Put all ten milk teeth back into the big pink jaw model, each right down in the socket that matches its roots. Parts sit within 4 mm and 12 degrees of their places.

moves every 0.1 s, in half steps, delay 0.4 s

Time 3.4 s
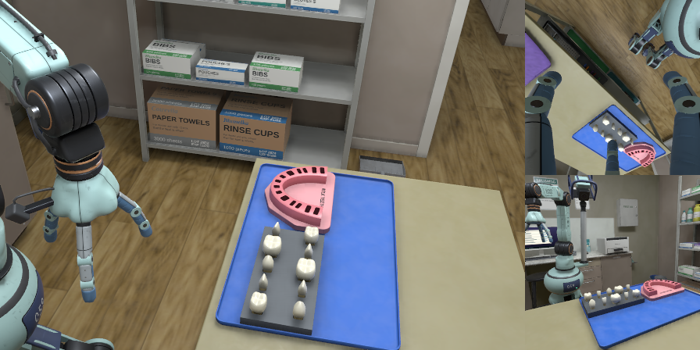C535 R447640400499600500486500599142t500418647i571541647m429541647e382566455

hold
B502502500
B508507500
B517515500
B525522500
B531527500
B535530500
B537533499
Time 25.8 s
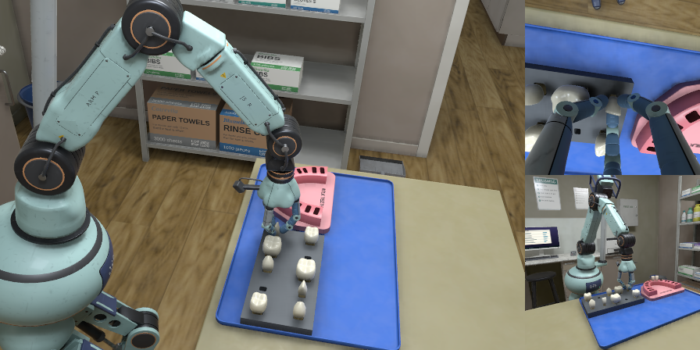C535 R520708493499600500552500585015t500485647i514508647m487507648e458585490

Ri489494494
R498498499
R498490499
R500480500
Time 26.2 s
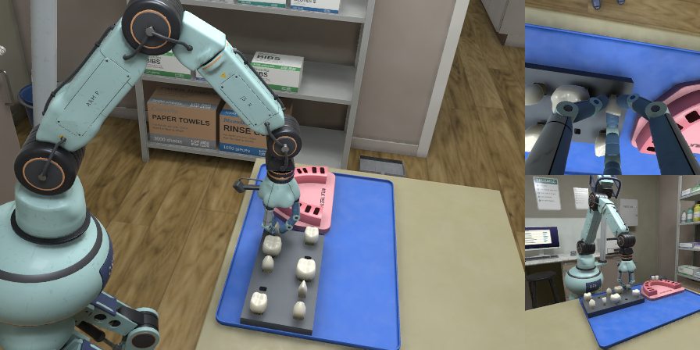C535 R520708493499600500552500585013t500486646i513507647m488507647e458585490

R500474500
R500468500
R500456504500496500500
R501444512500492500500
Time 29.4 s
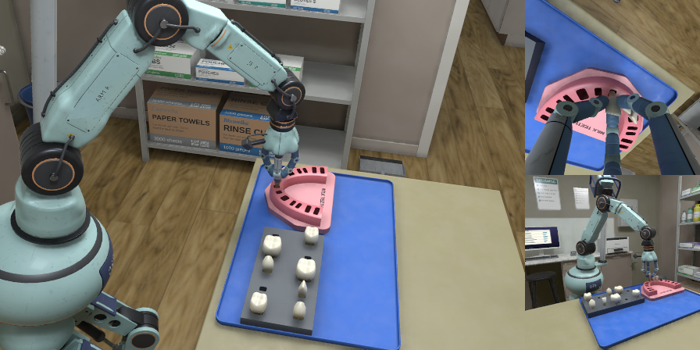C535 R521701535499600505513496599012t500486646i513508646m488507647e457586505

R500522500t500515492i481488487m519489487
R500528500i480488487m520489487
R500528500
R500528500
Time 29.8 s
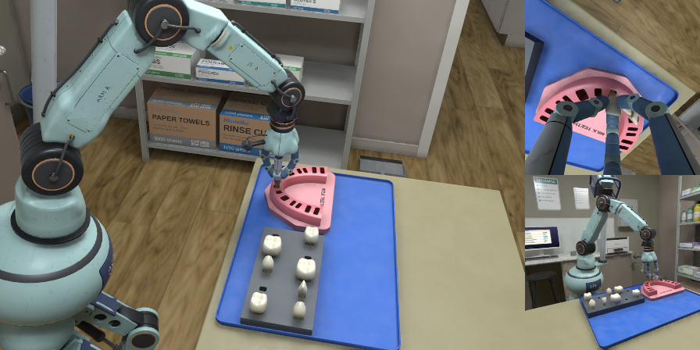C535 R521701535499600505513496599012t500486646i513508646m488507647e457587505

R500526500
hold
R501522498
hold
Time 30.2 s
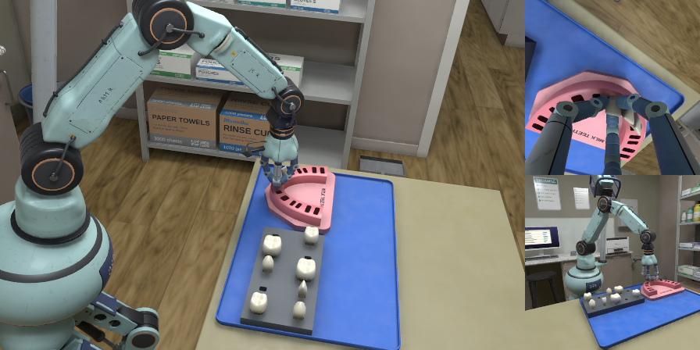C535 R521706535499600505513496599011t500486646i513507646m489506646e459588506

hold
R500512500t500511495i485491492m515491492
R500504500t500504499i495497498m505497498
R500502500t500499500i501500500m499500500
R500500500t500497500i502501500m498501500
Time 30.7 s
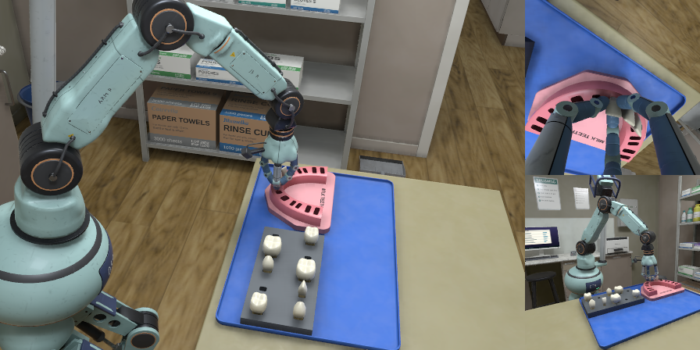C535 R521706535500600505513495599011t500487645i513507645m489507646e460589506

R500488500t500495499i504502499m496502499
R500472500t500488500i510506500m488507500
R500460496m489506500
R501456489500502500500t500493501i506504501m492504501
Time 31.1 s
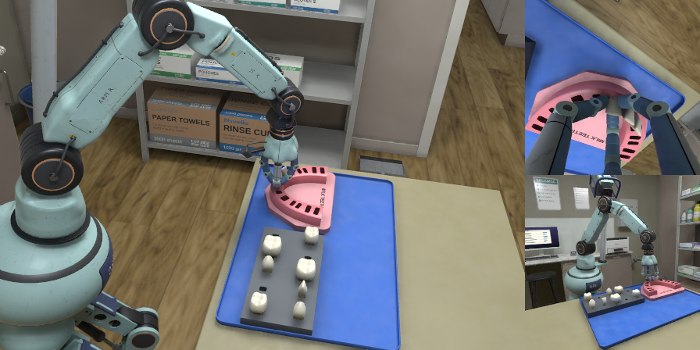C535 R521706535499600505513495599015t500485646i514508646m488507646e459589506

R504460469499506502500
R508468444497508501500
R509478418498506499500
R512484403498506499500
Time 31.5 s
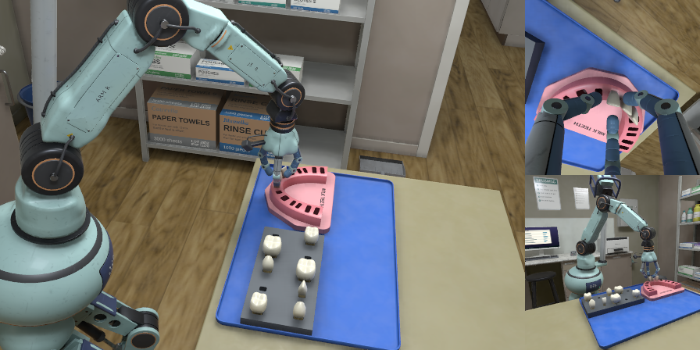C535 R521700535500600505513496599036t500474646i523513646m478513646e457586505

R513490397497506501500
R513494397497506501500
R512498394497506501500
R510498398498506499500
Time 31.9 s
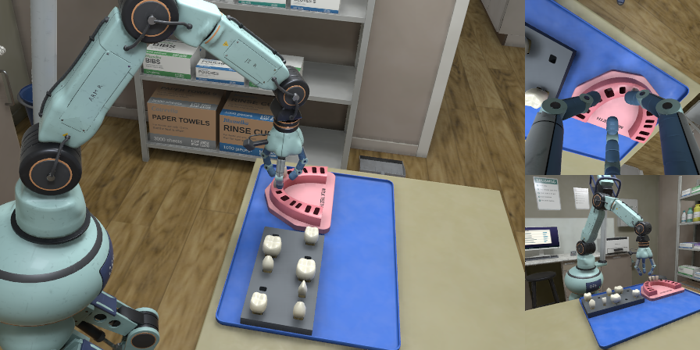C535 R523693521500600504518496598039t500473647i524514646m476514647e454583499

R513500397498508499500
R513502397497508501500
R514504395497506501500
R512504399496506498500
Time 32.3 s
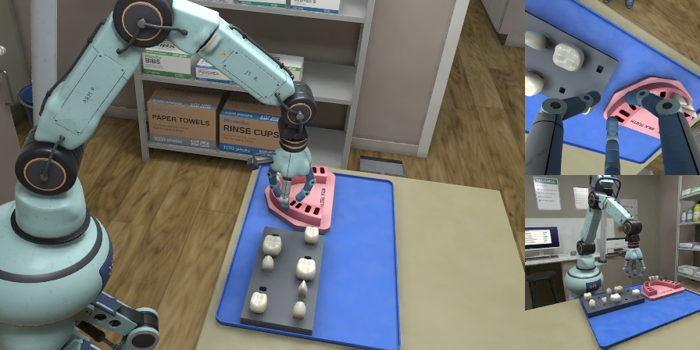C535 R526692498499600503522497597039t500473647i524514646m476514647e454582492

R511508396496506498500
R510510398497506501500
R511516405497508501500
R511522414496508498500
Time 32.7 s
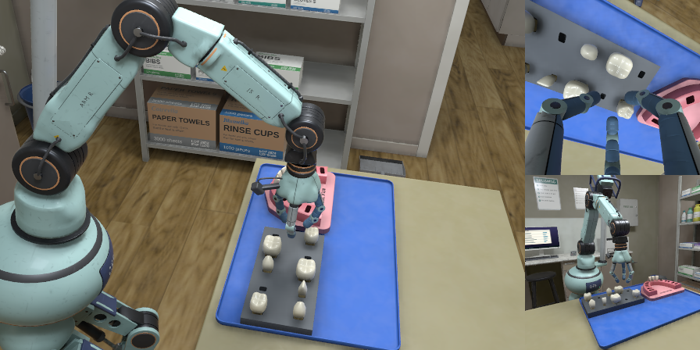C535 R529693476499600502527498596039t500473647i524514646m476514647e456583484

R508526439
R503524466498504499500
R502516487
hold
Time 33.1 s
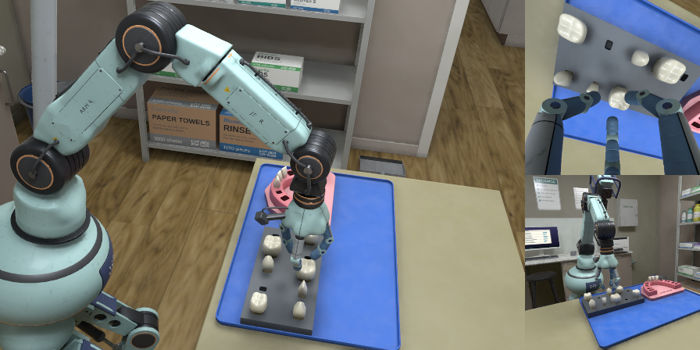C535 R532695455499600501532499595039t500473647i524514646m476514647e460587476

hold
hold
R500510500t500505500i496497500m505498500
R502520501499502502500
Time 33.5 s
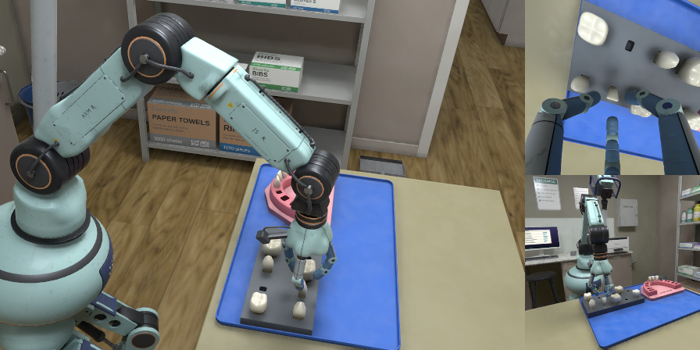C535 R533700448500600500534500594039t500473647i524514646m476514647e463590472

R502528501t500505500i496497500m505497500
R500532500t500505500i496498500m505497500
R500530500t500505500i496498500m504497500
R500524500t500505500i496498500m505497500
R500512500t500505500i496498500m505497500
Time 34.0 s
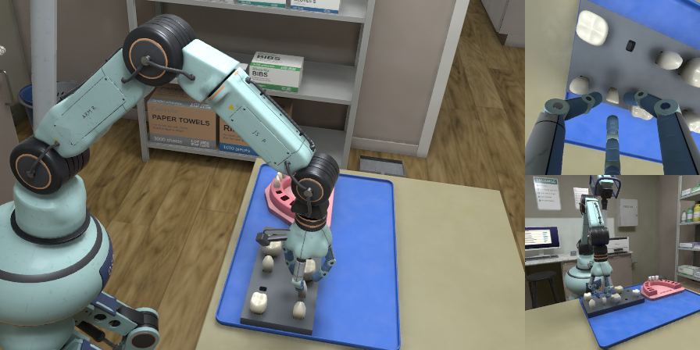C535 R533702448500600500535500594032t500476647i521512647m479512647e464591472

Rt500505500i496498500m505497500
Rt500505500i496498500m505497500
Rt500500499i496497500m501500500
Rt500503498i496498498m505497497
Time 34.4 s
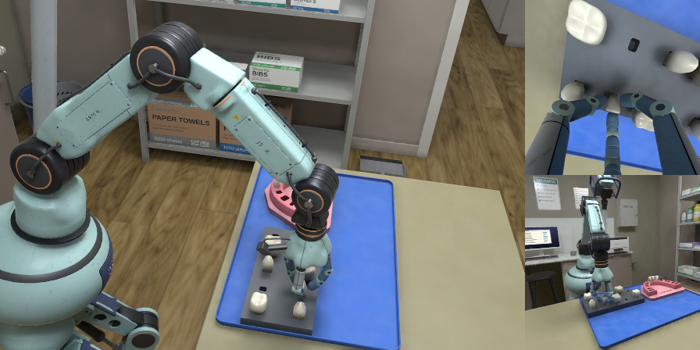C535 R533708448499600500535500594021t500482647i517510647m484509647e467594471

Rt500506497i493496496m509495495
Rt500507497i493496495
hold
Ri493496496m508495495
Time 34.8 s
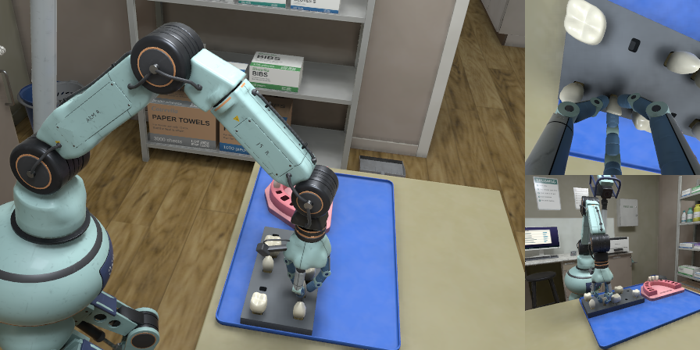C535 R533708448499600500535500594015t500485647i514508647m487508648e467594471

R500490500
R500480500
R500474500
R500470500
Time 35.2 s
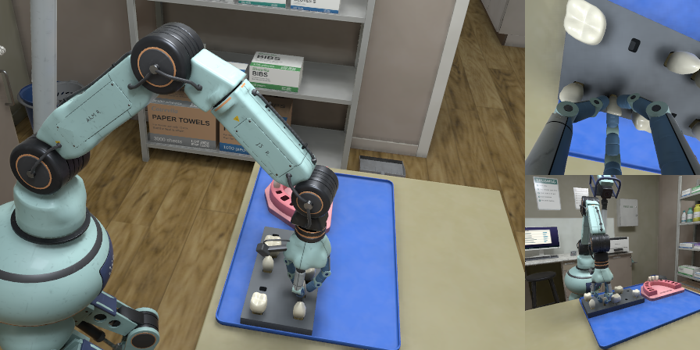C535 R533708448499600500535500594013t500486646i514508646m488507647e467594471

R500458504500496500500
R497450514500490500500
R496448540500486500500
R491454567499482502500
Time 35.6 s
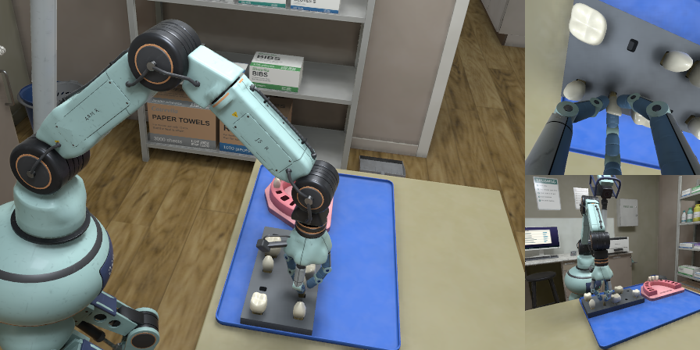C535 R533705448499600500535500594013t500486646i514508646m488507646e466592471

R489462590499482502500
R487472603500482500500
R489480608502482501500
R489486608502482501500
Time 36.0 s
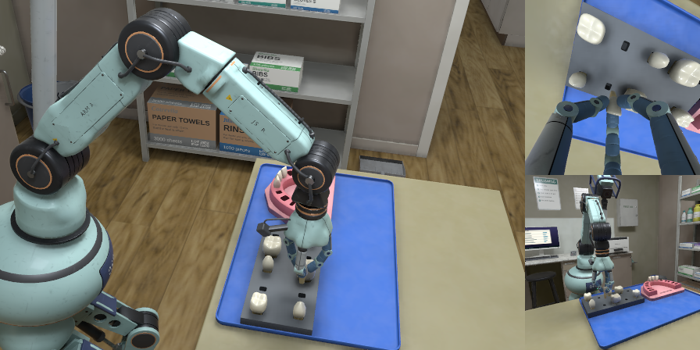C535 R532695452500600500529500596013t500486646i514508646m488507646e461588474

R489490608502480501500t500507497i491496496m509494495
R487492607502482501500t500506497i492496496m508495496
R486496609502482501500i491495496m509494495
R488498610502482501500t500505498i493496497m508495496
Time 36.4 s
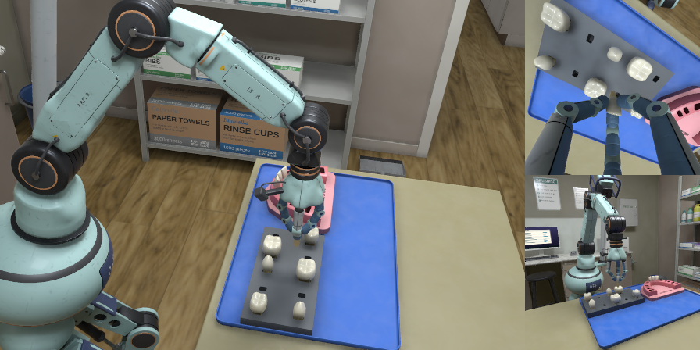C535 R530688473499600499516501599013t500486646i514508646m488507646e455582483

R489500608502482501500t500506498i492495496m508494496
R487504607502482501500i493496496m508495496
R488510601503482499500
R490516593503482499500t500507497i492495496m509494495
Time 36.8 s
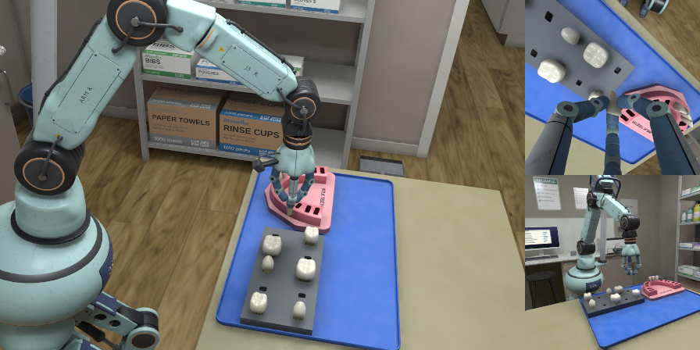C535 R526687496499600499502501600013t500486646i513508646m488507647e452580491

R491522567500484500500t500506498i493496497m508495496
R496524536500488500500
R500516513t500505497i493496496
hold
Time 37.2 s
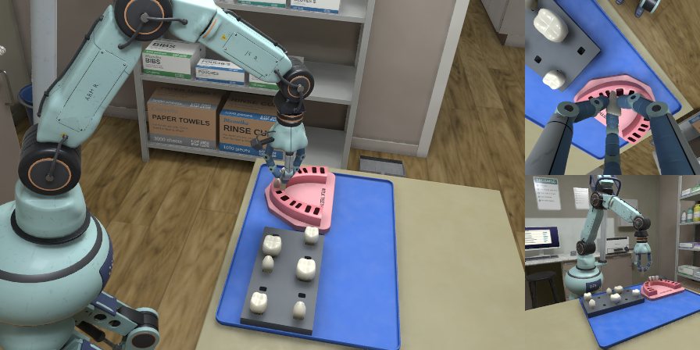C535 R524687519499600499488501599013t500486646i513508646m488507647e452581498

hold
hold
R501510498504496500500
R501522498504492500500
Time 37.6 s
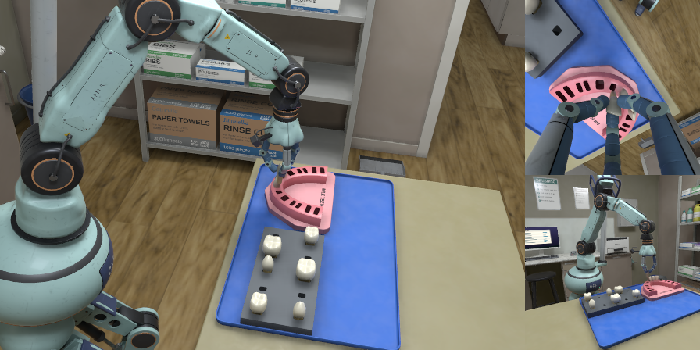C535 R522692529499600499480501598013t500487647i513508646m488507647e454584502

R501528498504490502500
R500528500504492502500
R500526500
R500520500
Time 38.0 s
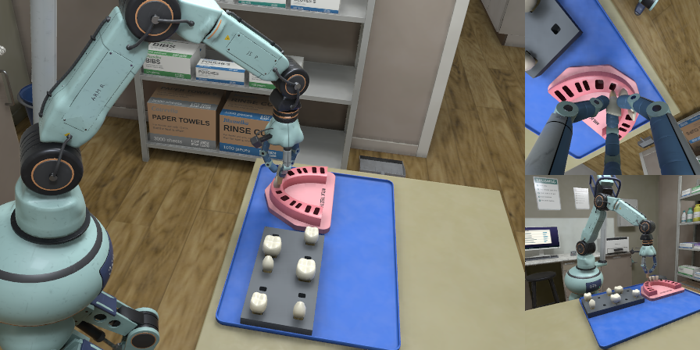C535 R523693529499600501479499598013t500486646i513508646m488507647e454584502

R500514500
R500510500
R500506500
hold
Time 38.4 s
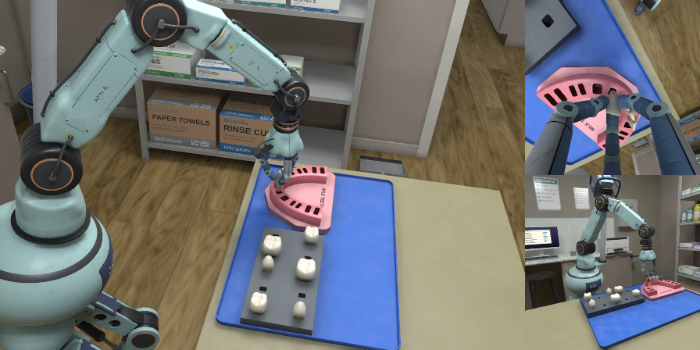C535 R522699529498600503473497596013t500486646i513508646m488507647e457586503

hold
R500512500t500509496i490493495m512493493
R500522500t500511495i487492493m515491491
R500528500t500512494i485491492m517490490
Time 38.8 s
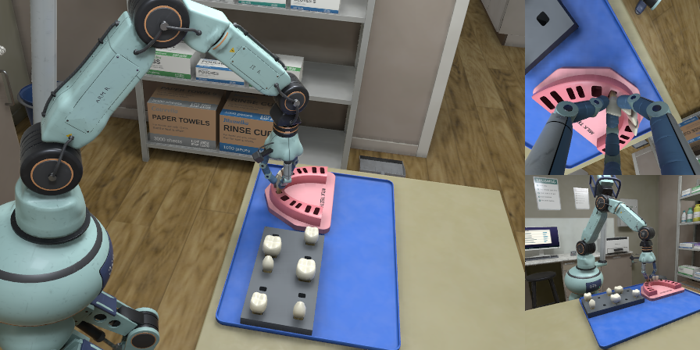C535 R523701529498600503473497596013t500486646i513508646m488507647e458587503

R500528500t500514493i483490490m518489488
R500526500t500515492i481489488m520488487
R498526499
R498524499
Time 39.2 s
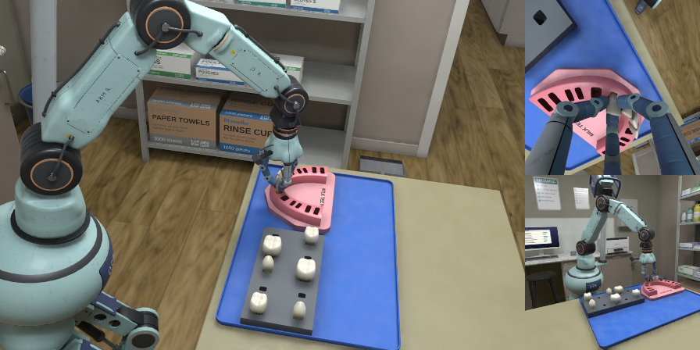C535 R523703529498600503473497596012t500487646i513508646m488507646e459587503

Rm520489488
hold
hold
R500512500t500507497i490494496m510494495
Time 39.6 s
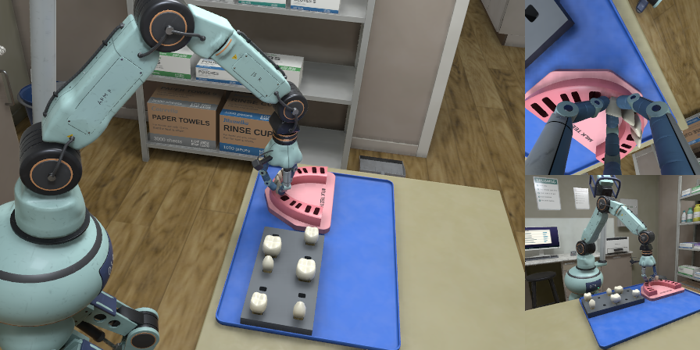C535 R523706529499600503473497596011t500487645i513507645m489506646e460589504

R500504500t500499500i499500500m500499500
R500502500t500498500i502501500m498501500
R500500500t500496500i503502500m497502500
R498488499t500489500i509505500m490506500
